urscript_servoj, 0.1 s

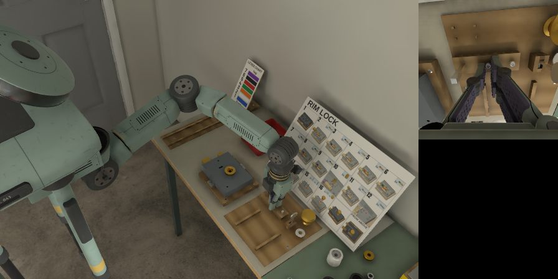R joints -4 108 98 89 72 83 -72, 650 -361 37, 0 0 -100, -19 -98 0, 8. Torso joints 545. Base. Camera 21 -814 1106, 43 55 -72, 77 -63 -1
servoj([-0.0721, 1.8767, 1.7074, 1.5557, 1.2559, 1.4486, -1.2536])
rq_move(238)
set_torso([0.545])
set_base([0.000, 0.000, 0.0000])

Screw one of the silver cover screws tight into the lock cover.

servoj([-0.0729, 1.8831, 1.7012, 1.5535, 1.2497, 1.4554, -1.2519])
rq_move(239)
set_base([0.000, 0.000, -0.0001])
